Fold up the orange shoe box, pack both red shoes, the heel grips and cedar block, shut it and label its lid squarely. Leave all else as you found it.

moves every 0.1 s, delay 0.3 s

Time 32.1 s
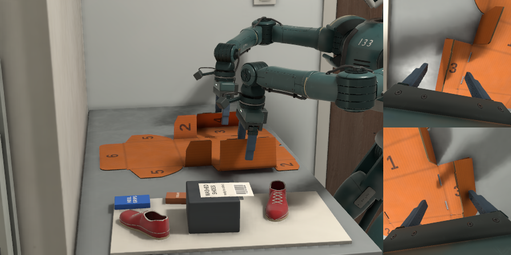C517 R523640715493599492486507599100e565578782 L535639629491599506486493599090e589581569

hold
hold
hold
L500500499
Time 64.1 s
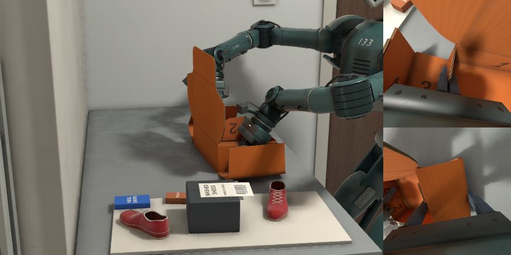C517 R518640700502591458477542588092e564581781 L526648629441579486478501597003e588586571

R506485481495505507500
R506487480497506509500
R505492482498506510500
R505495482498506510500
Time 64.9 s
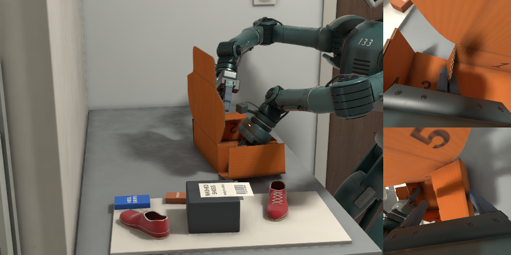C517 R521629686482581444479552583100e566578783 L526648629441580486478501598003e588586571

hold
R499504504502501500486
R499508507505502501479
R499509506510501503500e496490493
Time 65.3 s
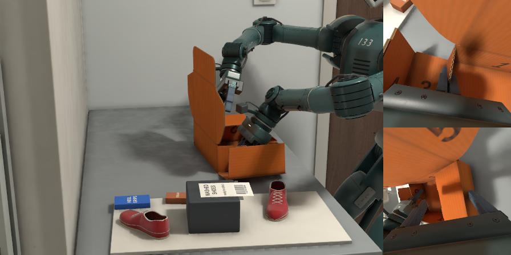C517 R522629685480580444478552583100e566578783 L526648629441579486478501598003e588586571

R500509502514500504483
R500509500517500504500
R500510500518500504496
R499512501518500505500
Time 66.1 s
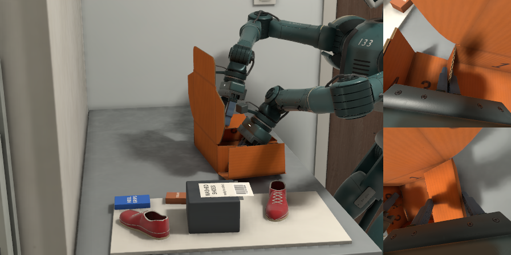C517 R522637687471593477476517596065e560572772 L526648629441579486478501597003e588586571

R498515507501500509490
R498513508499500506488
R498510509499500502484
R498507509
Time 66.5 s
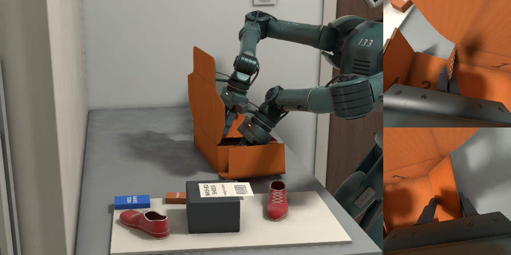C517 R521644690461592490476500597045e557571766 L526648629441579486478501598003e588586571

R498504509
R498503507 L498502497
hold
hold
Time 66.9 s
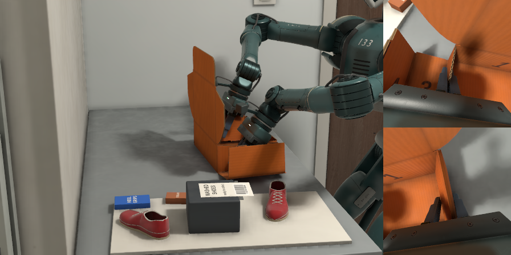C517 R520647693459591489476501597030e558573769 L526648630441579487479501598003e588586571

R500500502501500500479
hold
R499500502
hold
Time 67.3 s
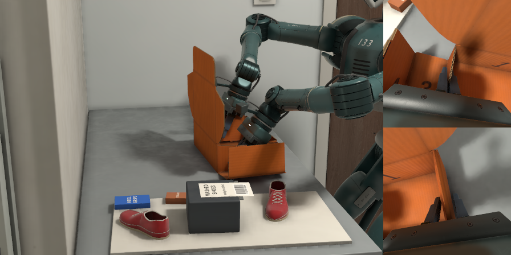C517 R520647694459591489476501597030e558573769 L526648630441579487479500598003e588586571

hold
hold
hold
hold
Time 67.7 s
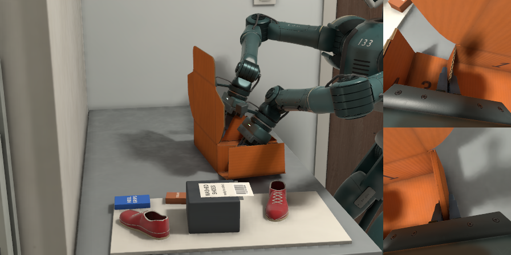C517 R520647694459591490476500597010e558573769 L526648629441579487479500598003e588586571

hold
hold
hold
R501499500
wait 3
R500508499
R499517499
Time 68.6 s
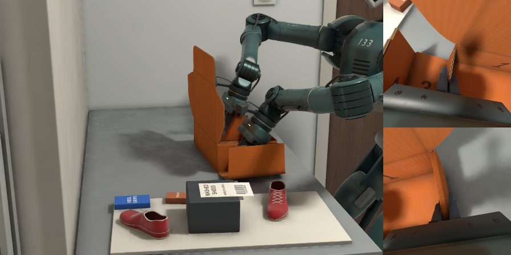C517 R520647694459591490476500597010e558573769 L526648629441579487479500598003e588586571

R500521500
R501522501e498507497
R501522501
R501519501500501499500
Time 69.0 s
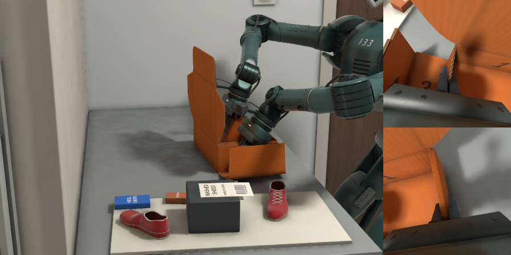C517 R520649694458590490476500597010e558575769 L526648629441579486478501597003e588586571

hold
R500518501
R500518501499500500500 L498502500500500500500
hold
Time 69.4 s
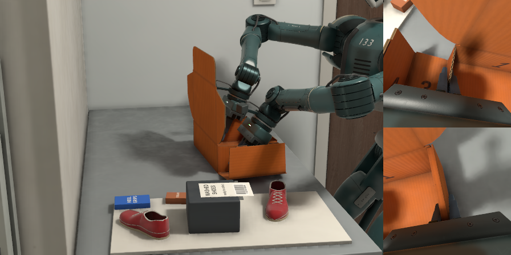C517 R520650694459591490476500597010e557574768 L526648629441579486478501597003e588586571

hold
hold
R499511501500500501497 L498502500500500500516
R498506501500499501497 L499500500500500499500
R497504500499500501497 L501490500502500492500
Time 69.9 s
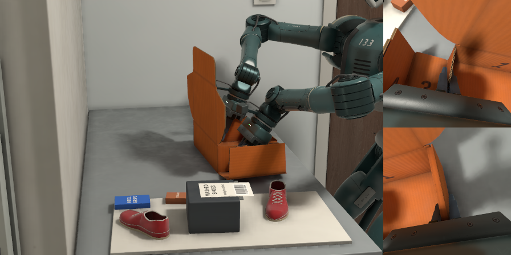C517 R520650694460591490476500597010e557574768 L526648629441579486477501597003e588586571

L504478501504500484500
L506471502506499479500
L507471503506499477500
L508472503506499477500
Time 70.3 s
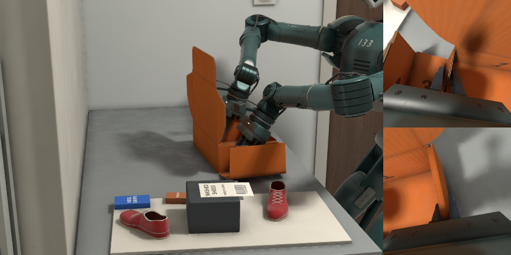C517 R519650694460591490475500597009e558574768 L526646629448584487477501597019e588585571

L510472501506499478540
L518471493506500486540
L525471482505500495540
L524482467504500499533
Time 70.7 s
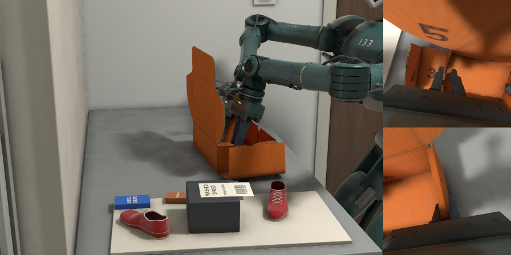C517 R519650694460591490476500597009e557574768 L530632630482598495475500597020e586575573

L517499459503500499500
L510518466503500499500
L505532479503500500500
L502539492503500500500
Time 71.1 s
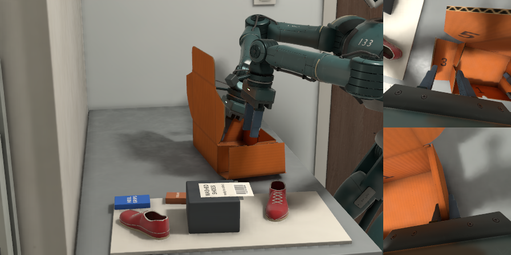C517 R519650694460591490476500597009e557574768 L539624620486599501476496597052e594573565

L499540500504500500500e504513497
L498537505504500499500
L497532506503500500500
L497527509503500500500
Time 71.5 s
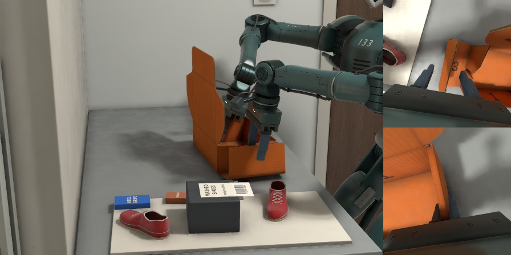C517 R519650694460591490476500597009e557574768 L541637612487599506476491597062e603580558

L497522510503500500500
L498513507502500500500
R499504501499500501500 L499505502501500500500
hold
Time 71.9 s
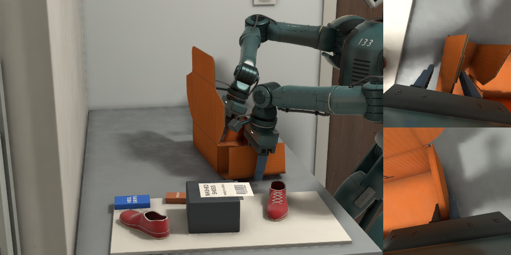C517 R519650694460591490476500597009e557574768 L540650615488599511476486596062e602585559

L500500500
hold
L500501501
L499501504
L498499508500499500505
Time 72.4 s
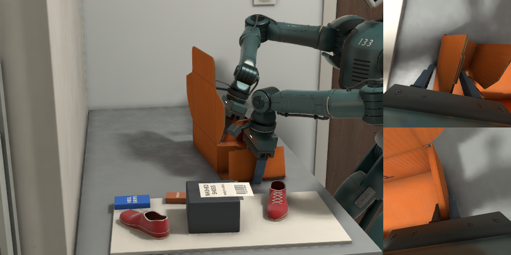C517 R519650694460591490475500597009e557574768 L540652616488598512476485596062e601586560

L497491510506499501500
L497482511512500503514
R500504500 L497477514516501504500
L496476515517500505515
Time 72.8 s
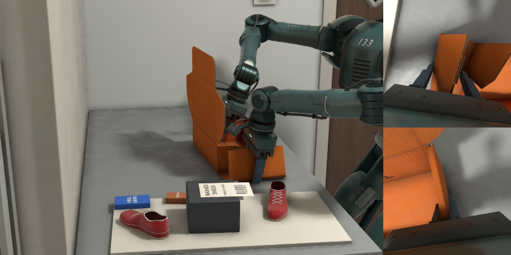C517 R519650694460591490475500597009e557574768 L539651619487598513475484596067e600586560

L496479515516500504500
L497483513513501503500
L497485512512501503500
L496486513510500504508
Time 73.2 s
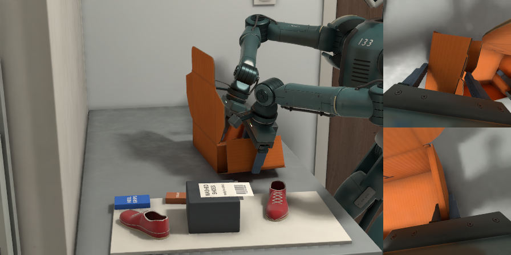C517 R519650694460591490475500597009e558574768 L538642624482592534476462589092e605586557

L495486517505497506500
L494485521501495509500
L494487522498494510500
L495492520498494510500
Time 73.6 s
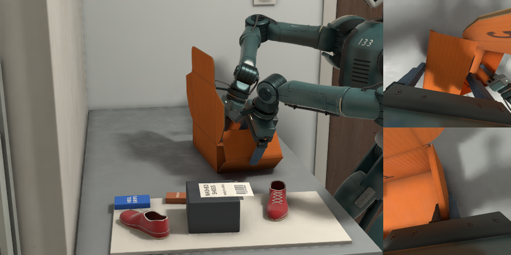C517 R519650694460591490476500597009e558574768 L536634630476585547478448583100e607587556

L495495519498494510500e492494504
L495497517499494508500e492496504
L496498511499497505500
L498500504500499502500
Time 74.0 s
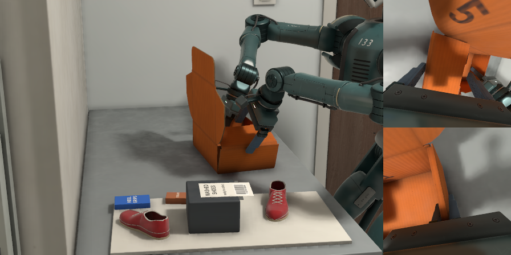C517 R519650694460591490475500597009e558574768 L535630637461582542479447582100e605586557

hold
hold
L501504496498500499486
L502508493494500498479
